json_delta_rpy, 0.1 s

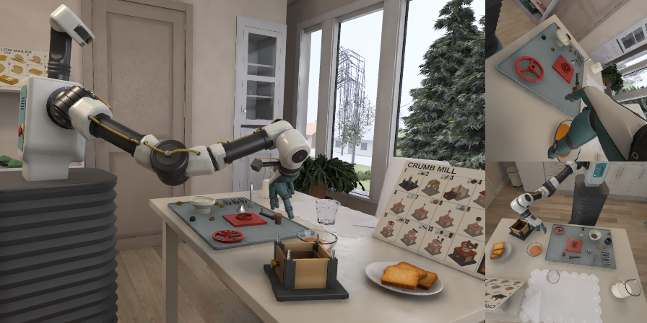R 514 -538 880, 19 -7 -98, 35 94 0, 96, tips 15 -12 123, 24 101 126, 7 106 125, -10 40 66, -21 39 60. Base. Camera -195 -1233 1143, 62 78 -12, 78 -62 3

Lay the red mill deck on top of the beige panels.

{"arm": {"position": {"x": 4.8, "y": 16.2, "z": -3.5}, "rotation": {"roll": 0.3, "pitch": 0.4, "yaw": -2.2}, "grip": 0.96, "index": {"index_x": -0.1, "index_y": 1.0, "index_z": 0.1}, "middle": {"middle_x": -0.5, "middle_y": 1.8, "middle_z": 0.0}}}
